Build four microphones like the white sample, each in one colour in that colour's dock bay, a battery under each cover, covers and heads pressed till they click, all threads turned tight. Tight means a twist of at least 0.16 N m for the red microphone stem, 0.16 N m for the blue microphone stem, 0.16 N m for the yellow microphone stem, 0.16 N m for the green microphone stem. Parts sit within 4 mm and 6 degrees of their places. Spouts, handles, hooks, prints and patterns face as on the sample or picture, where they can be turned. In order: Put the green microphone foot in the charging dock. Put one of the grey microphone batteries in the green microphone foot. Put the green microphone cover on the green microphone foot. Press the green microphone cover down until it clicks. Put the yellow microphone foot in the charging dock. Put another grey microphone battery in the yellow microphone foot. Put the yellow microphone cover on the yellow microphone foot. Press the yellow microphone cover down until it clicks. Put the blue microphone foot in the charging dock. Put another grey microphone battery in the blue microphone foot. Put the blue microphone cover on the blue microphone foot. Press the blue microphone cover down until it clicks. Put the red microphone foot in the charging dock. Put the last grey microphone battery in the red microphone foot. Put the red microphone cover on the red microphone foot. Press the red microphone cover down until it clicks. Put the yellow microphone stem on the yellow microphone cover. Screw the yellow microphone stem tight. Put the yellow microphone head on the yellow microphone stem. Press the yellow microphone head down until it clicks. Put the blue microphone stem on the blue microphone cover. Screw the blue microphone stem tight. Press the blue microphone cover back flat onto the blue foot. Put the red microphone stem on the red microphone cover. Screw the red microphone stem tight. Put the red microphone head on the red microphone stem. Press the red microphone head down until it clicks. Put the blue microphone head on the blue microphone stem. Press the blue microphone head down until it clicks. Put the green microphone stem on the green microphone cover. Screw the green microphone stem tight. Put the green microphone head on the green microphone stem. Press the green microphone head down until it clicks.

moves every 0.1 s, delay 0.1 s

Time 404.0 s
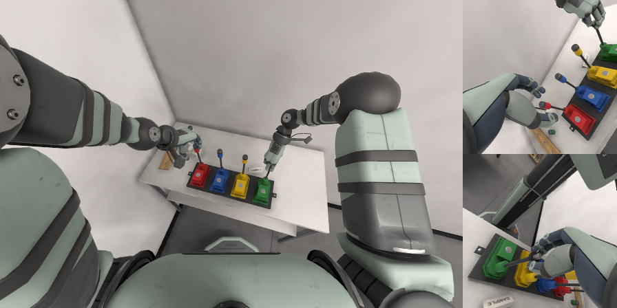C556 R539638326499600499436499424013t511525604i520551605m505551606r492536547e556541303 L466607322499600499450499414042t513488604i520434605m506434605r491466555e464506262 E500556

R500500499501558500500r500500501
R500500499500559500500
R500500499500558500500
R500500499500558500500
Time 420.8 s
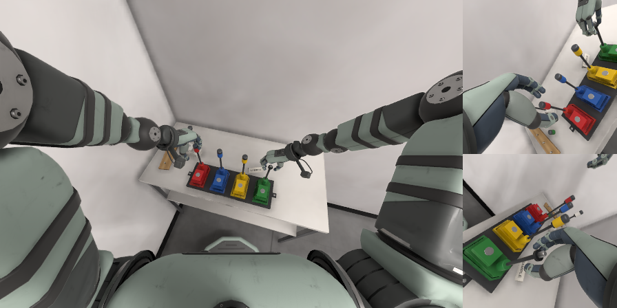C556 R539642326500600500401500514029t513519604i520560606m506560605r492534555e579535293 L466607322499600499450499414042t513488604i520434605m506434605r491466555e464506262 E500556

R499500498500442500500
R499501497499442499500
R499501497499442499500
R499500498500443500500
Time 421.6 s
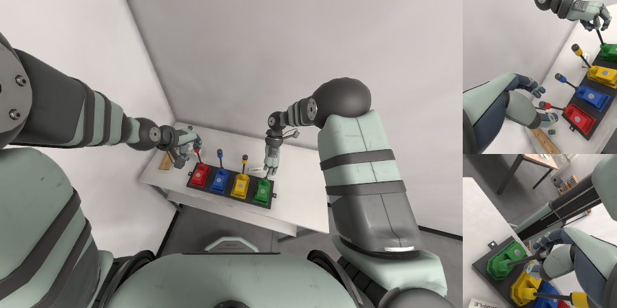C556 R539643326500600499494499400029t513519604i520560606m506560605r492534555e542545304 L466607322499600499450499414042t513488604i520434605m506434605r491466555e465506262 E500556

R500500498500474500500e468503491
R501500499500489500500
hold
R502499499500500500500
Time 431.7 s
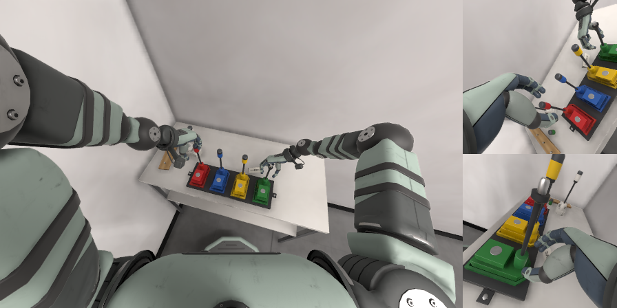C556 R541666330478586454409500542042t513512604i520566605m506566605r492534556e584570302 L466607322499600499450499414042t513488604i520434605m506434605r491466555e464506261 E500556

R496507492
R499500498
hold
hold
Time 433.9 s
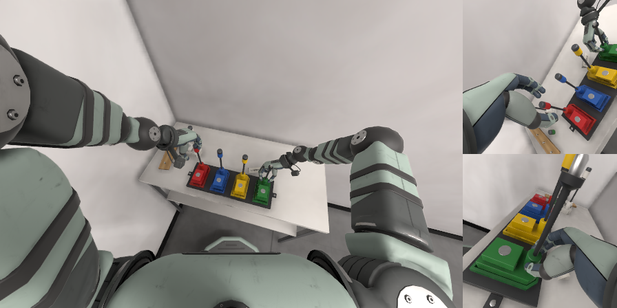C556 R538670327477586455410499543021t513520605i521554606m506554606r492534556e583573303 L466607322499600499450499414042t513488604i520434605m506434605r491466555e464506262 E500556

R502501497500528500500t502527490i497488495m499487494
R502501497500529500500t504529489i498486495m499485493r500500497
R501500498500528500500t505528489i498485495m499484493
R501500498500529500500r500500498
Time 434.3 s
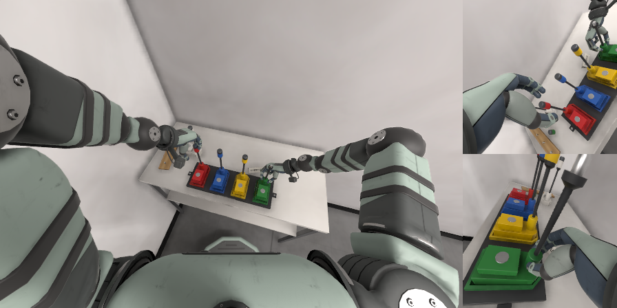C556 R538671327463586465430499571018t511523604i520553605m505554605r492534554e590570299 L466607322499600499450499414042t513488604i520434605m506434605r491466555e464506262 E500556

R501501498500529500500r500500498
R501501498500529500500t508527489r500500498
R501501498500529499500
R501501498500527499500t510527489m500483491r500500498
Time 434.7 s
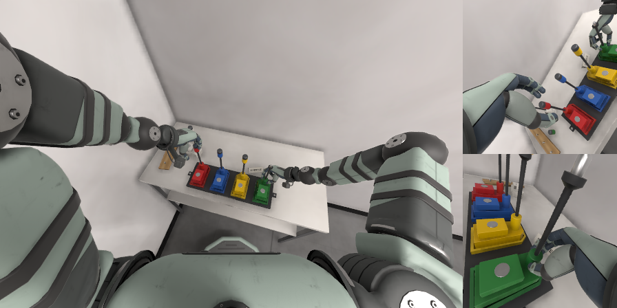C556 R539671327452586482463499593017t508524603i521552605m505555606r492534551e597569295 L466607323499600499450499414042t513488604i520434605m506434605r491466555e464506262 E500556

R501501499500514500500
R500501500500500500500t512526490i496485494m499482491r500500498e503502498
R500501500500495500500e501502499
Rt513526490i495484493r500501498
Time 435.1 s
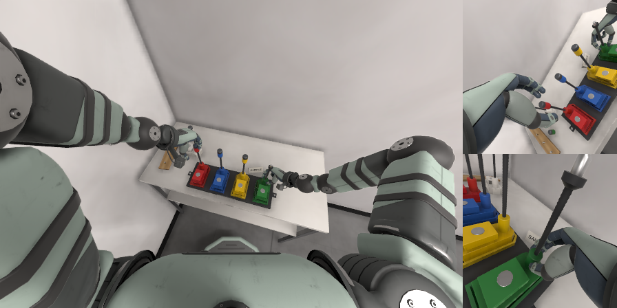C556 R539670326450586492483500599016t507525603i522553606m506555606r492534549e599570293 L466607323499600499450499414042t513488604i520434605m506434605r491466555e464506262 E500556

R500501500
Rt514526489
Rt511520493i498487495m502487494
Rt504507499i500495499m501496499
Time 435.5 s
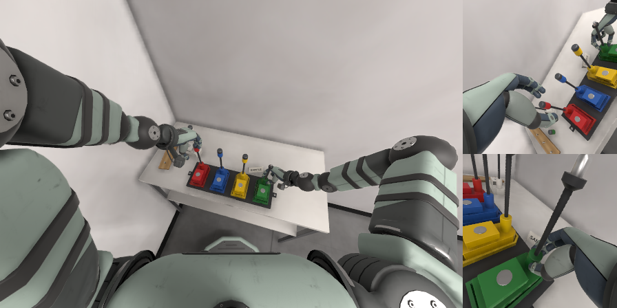C556 R539670326450586490480500598016t508525603i520553606m502554605r492535547e599569293 L466606323499600499450499414042t513488604i520434605m506434605r491466555e465506262 E500556

Rt499500500i501500500m500501500
Rt499500500i499501500
Rt500500499m499501500r500500501
Rt500500499i499501500m499501500
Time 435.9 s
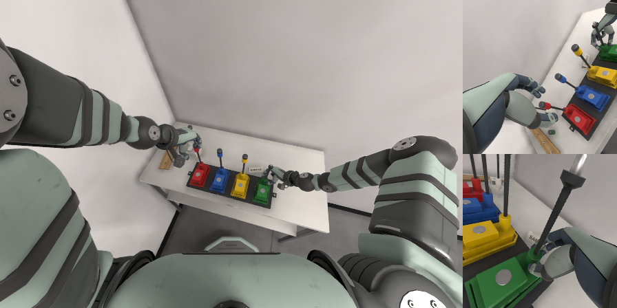C556 R539670326450586490481500598020t507523603i521555606m502555605r492535547e599569293 L466606322499600499450499414042t513488604i520434605m506434605r491466555e464506262 E500556

Rt500498500i500502500m499503500
Rt502493501i500508499m500507500r500499502
Rt504492501i499509499m502506500r500499504
Rt504495501i499505499m503504500r500499505
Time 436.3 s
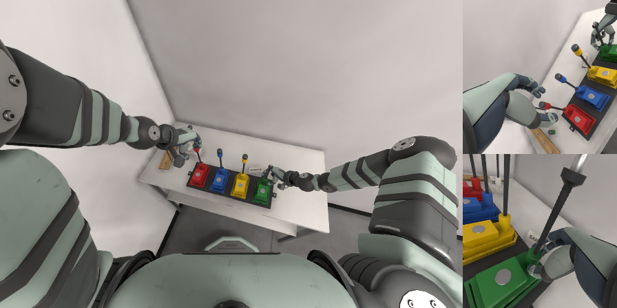C556 R539670326450586490481500598028t508519603i521560606m502560606r492535549e599570293 L466606322499600499450499414042t513488604i520434605m506434605r491466555e464506261 E500556

Rr500499505
Ri500499500
R499499499501498500500t501501500r500500502
R499499500500490500500
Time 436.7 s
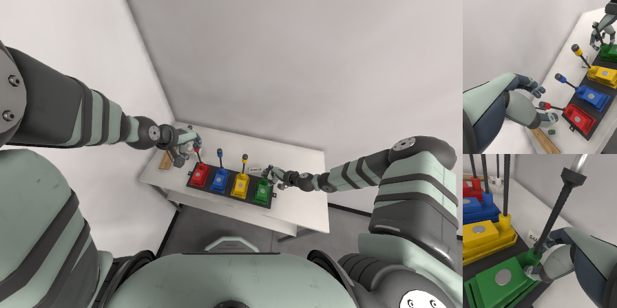C556 R539670326450586490481500598034t512516604i520563605m504562606r492533554e599570293 L466606322499600499450499414042t513488604i520434605m506434605r491466555e464506261 E500556

R499499501500481500500m501500499
R498498502500470500500r500500501
R497499502500462500500m501500500
R497498502500459500500
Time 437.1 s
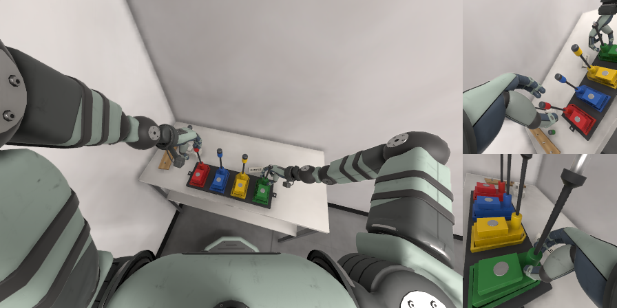C556 R539670327456586475450499587033t512516604i520563605m505562605r492534555e596568295 L466606322499600499450499414042t513488604i520434605m506434605r491466555e464506261 E500556

R497499501500459500500
R497498500500465500500
R497498499500474500500
R498498499500485500500
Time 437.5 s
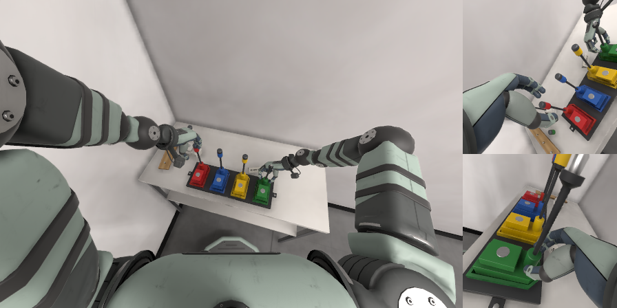C556 R539670327474586457413499549033t512516604i520563605m506562605r492534556e586571301 L466606322499600499450499414042t513488604i520434605m506434605r491466555e464506261 E500556

hold
hold
hold
Rt500503500i500497500m500496500
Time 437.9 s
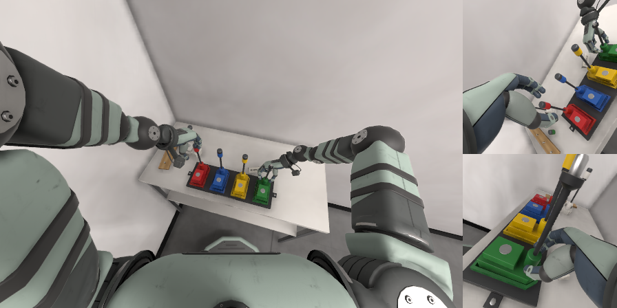C556 R538670327478586454409499541033t512516604i520563605m506562605r492534556e583572303 L466606322499600499450499414042t513488604i520434605m506434605r491466555e464506261 E500556

Rt500504500i500496500m500495500
Ri500496500m500495500
Rt500504500i500496500m500495500
Ri500496500m500495500
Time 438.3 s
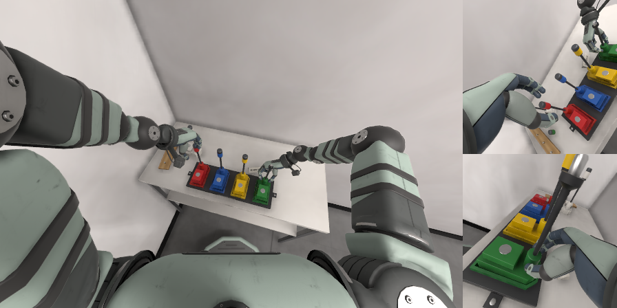C556 R538670327478586454409499542026t512520604i520559605m506557605r492534556e583572303 L466606322499600499450499414042t513488604i520434605m506434605r491466555e464506261 E500556

Rt500503500i500496500m500495500
Rt500499500i500496500m500499499
Ri500495500m500500499
Rt501506499i499498499m499496498r500500499
Rt502518496i499493498m499490497r500500498
Rt502523493i498491497m499488496r500500497
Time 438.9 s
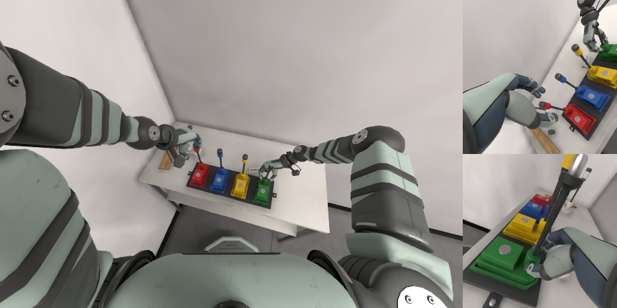C556 R538670327478586455409499542022t512520604i520554606m505555605r492534556e583572303 L466606322499600499450499414042t513488604i520434605m506434605r491466555e464506261 E500556

Rt502521493i499490497
R500500498500506500500t502521493i498489496m500488495r500500498
R501501497500517500500r500500498
R501501497500524499500t503522492i498488496m500487494r500500498
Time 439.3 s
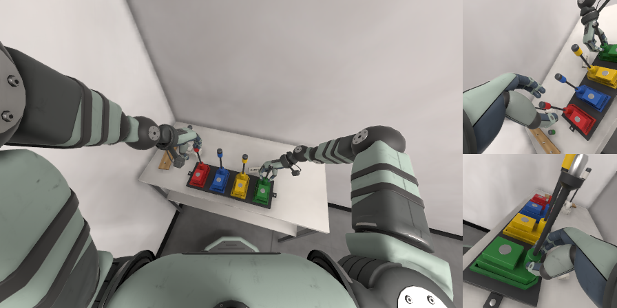C556 R539670327477586455410499544018t512523604i520554605m505553605r492534553e584572302 L466606322499600499450499414042t513488604i520434605m506434605r491466555e464506261 E500556

R502501497500527499500t504523491m499486494r500500498
R502501497500527500500t506526490i498487496m499484493r500500498
R501502497500528500500t508528489i497486495m498482492r500500498
R501502497499528500500i497485494m498481490r500500498
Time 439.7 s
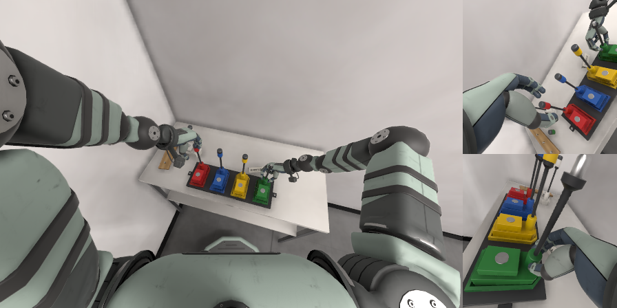C556 R539670327463586466431499573017t507525603i521554605m506555606r492534550e591569299 L466606322499600499450499414042t513488604i520434605m506434605r491466555e464506262 E500556

R501502497499528500500t512526490m497480490r500501498
R501502497500519500500t514526490
R500502498500504500500
R498502498500496500500i497483493m505488494r499501499
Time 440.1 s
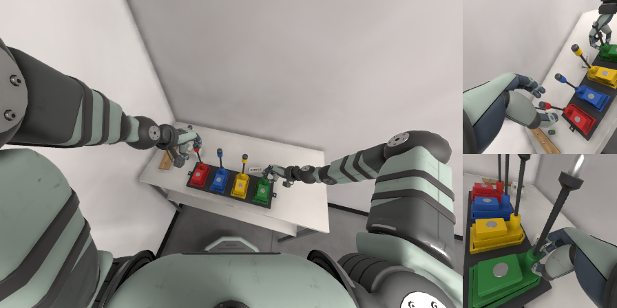C556 R539670327453586480460499592013t506527603i521554605m500550604r492534548e596568295 L466606323499600499450499414042t513488604i520434605m506434605r491466555e464506262 E500556

R497501498499496500500
Rt508525489i496477491m502497500
Rm501501502r500501500
hold
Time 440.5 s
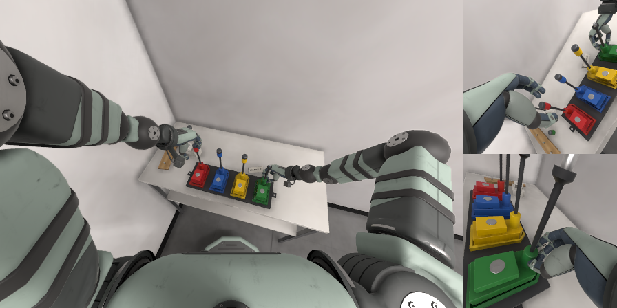C556 R539670327454586478457500590007t512528603i523556606m504539599r491535547e595568295 L466606322499600499450499414042t513488604i520434605m506434605r491466555e464506261 E500556

Rt503513496i494487496m500502501 Lt500497500i500501500m500501500
Rt499500500i498500500m500500499r500499500 Lt500487499i500506500m500506499r500500499
Rt499499500i498501500m500501499r500499500 Lt500496500i500502500m500502500r501500500
Rt500499500i498501500 Lt501486498i499507499m500507499r500500499
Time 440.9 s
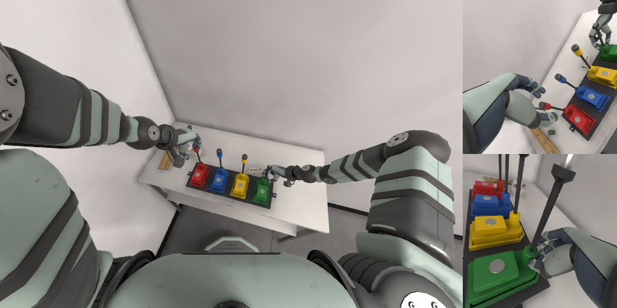C556 R539670327455586478457500590008t512527603i525556606m505539600r491536547e595568295 L466606322499600499450499414037t513485604i520435605m506435605r491466555e464506261 E500556

Rt500499500m500502500 Lt500505501i500498500m500498501r500500501
R496500497i499501500
Rt501495500i499504499m500508502 Lt499509501
Rt501490500i499507499m500520505r500499504
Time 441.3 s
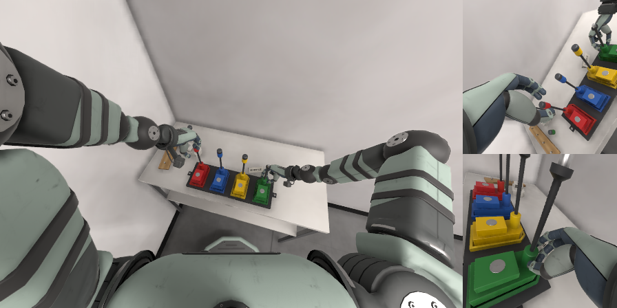C556 R539670327454586478457500590011t511526603i524558606m504540598r491535547e595568295 L466606322499600499450499414032t513481604i520437605m506437605r492466555e464506261 E500556

Rt501486500i497509499m500530506r500498505
Rt501490501m500533506r500499506
Ri498502500m501519503r500500505
Rm501502501
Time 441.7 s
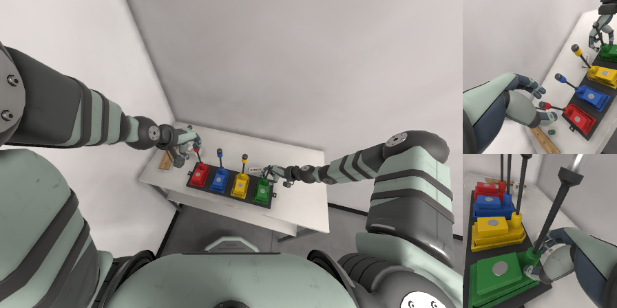C556 R539670326454586478456500590040t512514604i521567605m505567604r491533552e595568296 L466606322499600499450499414038t513486605i520436605m506436606r492466556e464506261 E500556

Rm501493500 L494504500e489499510
Rm500493500 L485513503e473500521
R499499500501495500500 L473524508500501500500e463507534
R497498501501487500500i499500500 L463534513500502499500
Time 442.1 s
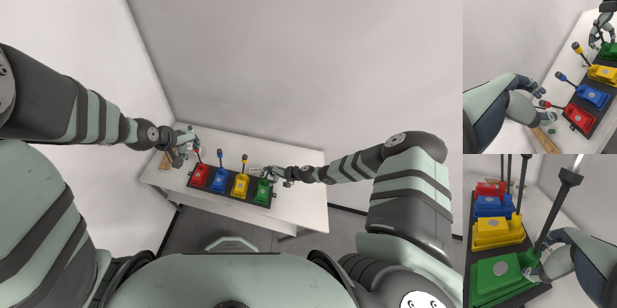C556 R539671326454586478456500590043t513512604i521567605m505568605r491534555e595569296 L464609323499600499449499414038t513486605i520436605m506436606r492466556e459506265 E500556

R499496502500485500500 L459540517
R502495502 L458543519500501500500
R505493502 L461543520501502501500
R508489503e506493495 L465543523501502500500
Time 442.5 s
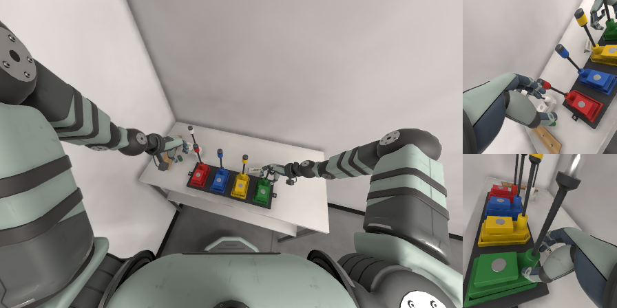C557 R540670327458586471443500582042t513512604i520567605m505567605r491534555e594568296 L449625330500600499447499415038t513486605i520436605m506436606r492466556e442515282 E500556

R511485506 L469543527501502500500
R516482510 L472543531
R520479514 L476543535500501500500
R523475516 L480543538500501500500
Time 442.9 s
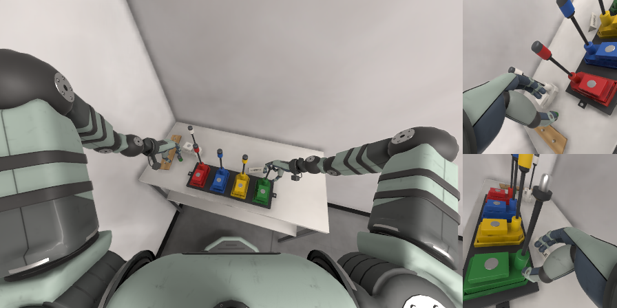C556 R544665330458586471443499582042t513512604i520567605m505567605r491534555e596564295 L436643342500600500445500416038t513486605i520436605m506436606r492466556e429533297 E500556

R524472512501500498500 L483543539501502500500
R524471503503501496500 L486543539501502500500
R527466496505503493500 L489539533
R533457494506504490500 L493533523501501500500
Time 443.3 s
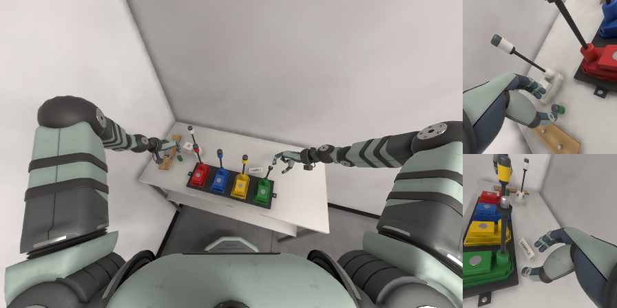C557 R554654334460588473443500582042t513512604i520567605m505566605r491534555e599555289 L429661358500600499443499418038t513486605i520436605m506436606r492466556e423556304 E500556

R538450493507504488500 L496522513
R540448493507504488500 L498510505
R541448493507504488500
R542448494507504488500
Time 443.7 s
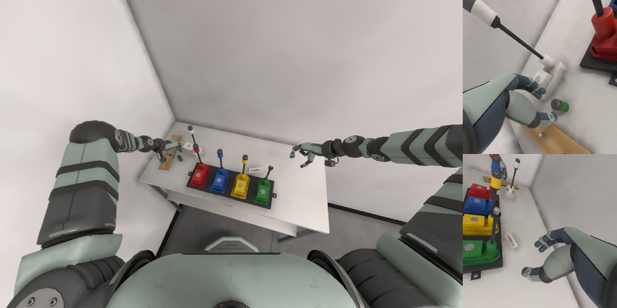C556 R570635333473595484449500586042t513512604i520567605m505566605r491534555e602536276 L426672365500600500442500418038t513486605i520436605m506436606r492466556e421571306 E500556

R541449494507504488500
R541450495506505487500
R538458494505504488500e481473478
R534470495505503490500e478480492
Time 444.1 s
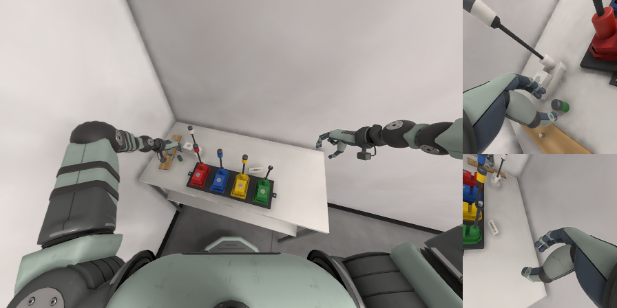C556 R587615331490599495454499589042t513512604i520567605m505566605r491534555e598520260 L426672365500600500442500418038t513486605i520436605m506436606r492466556e421571306 E500556

R524483496503502493500e483488502
R511493499e491495504
hold
R500500499
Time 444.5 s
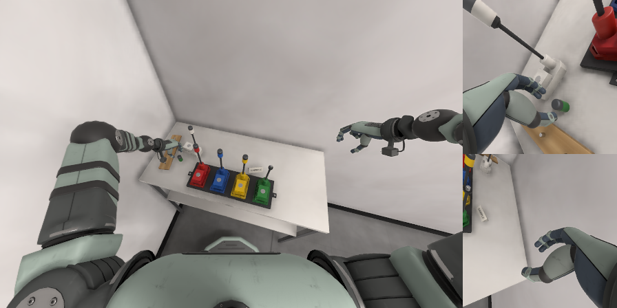C556 R598606330500600500457500590042t513512604i520567605m505566605r491534555e592514258 L426672366500600500442500418038t513486605i520436605m506436606r492466556e421571306 E500556

hold
hold
hold
hold
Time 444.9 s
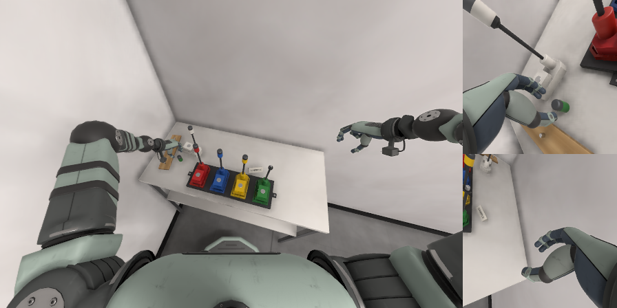C556 R598606330500600500457500590042t513512604i520567605m505566605r491534555e591514258 L426672365500600500442500418038t513486605i520436605m506436606r492466556e421571306 E500556

hold
L501509499
L502518500
L501524499
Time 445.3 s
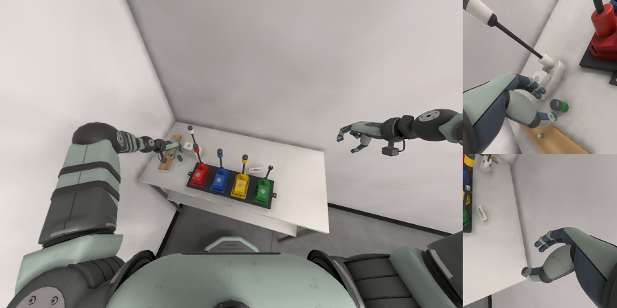C556 R598606330500600500457500590042t513512604i520567605m505566605r491534555e591514258 L427674365500600500442500418038t513486605i520436605m506436606r492466556e421572306 E500556

L500522499
L500514499
hold
hold
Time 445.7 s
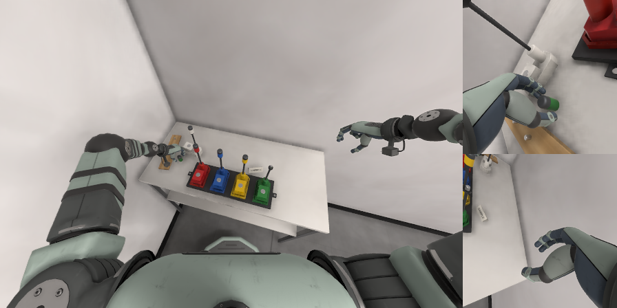C556 R598606330500600500457500590042t513512604i520567605m505566605r491534555e591514258 L427682366500600500442500418038t513486605i520436605m506436606r492466556e421581305 E500556

hold
hold
Lt500497500i500502500m500503500
Lt500494500i500505500m500506500
hold
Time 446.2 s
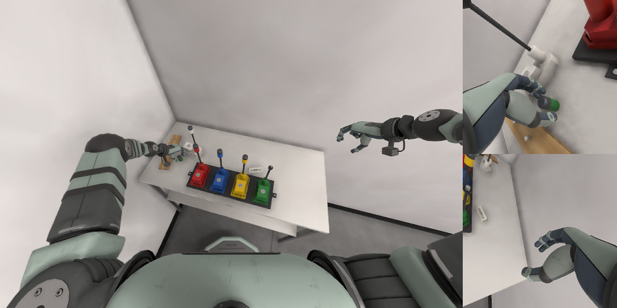C556 R598606330500600500457500590042t513512604i520567605m505566605r491534555e591514258 L427682366500600500442500418037t513486605i520436605m506436606r492466556e421581306 E500556

Lt500495500i500505500m500506500
Lt500495500i500505500m500506500
Lt500495500i500505500m500506500
Lt500495500i500505500m500506500
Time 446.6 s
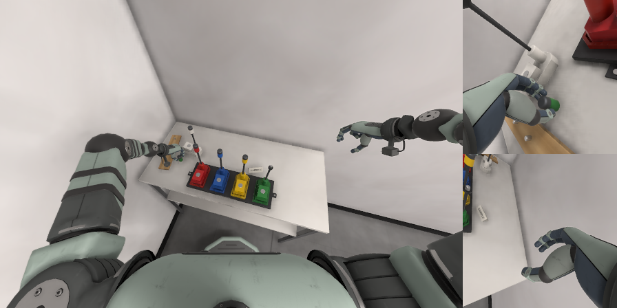C556 R598606330500600500457500590042t513512604i520567605m505566605r491534555e591514258 L427682366500600500442500418024t513479605i520442605m506443606r492466556e421581306 E500556

Lt500500499i500505500m500502500
Lt500501500i500503500m500501499
Lt500493498m500504498r500500499
Lt501487497i499502499m500505498r500500498
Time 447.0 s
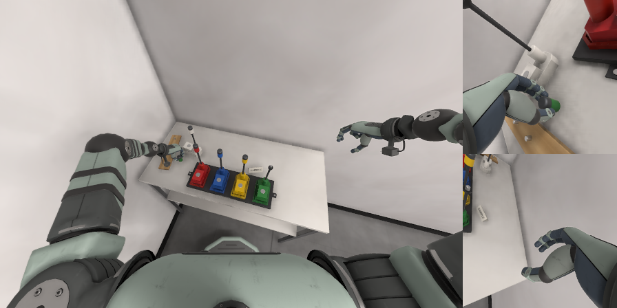C556 R598606330500600500457500590042t513512604i520567605m505566605r491534555e591514258 L427682366500600500442500418020t513479605i520447606m506447606r492466556e421581306 E500556

Lr500500497
L500498498i499504498m499505498
L501489496t501491498r500500498
L503479493t501491498r500500498
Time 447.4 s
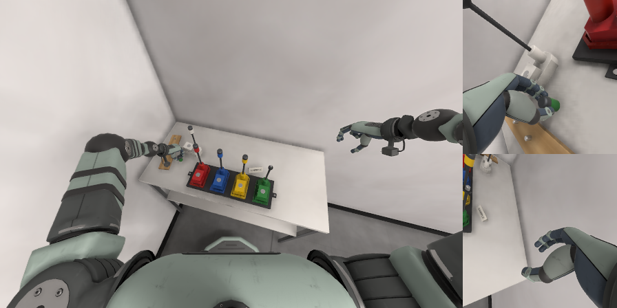C556 R598606330500600500457500590042t513512604i520567605m505566605r491534555e591514258 L427682366500600500442500418017t513476604i520446605m506447606r492466553e421581306 E500556

L511472479500501500500t501490498r500500498
L519470462
L525470451r500500498
L528474447t500489497i500505499m500506498r500500498
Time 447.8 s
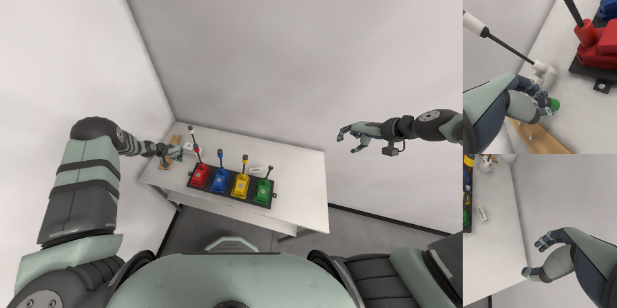C556 R598606330500600500457500590042t513512604i520567605m505566605r491534555e592514258 L431672357500600500442500419017t513476605i520446605m505447605r492466551e424565306 E500556

L530477445t500488497
L531479446t501487496i499506499m500507498r500499498
L534479448
L537478450t501487496i499506498
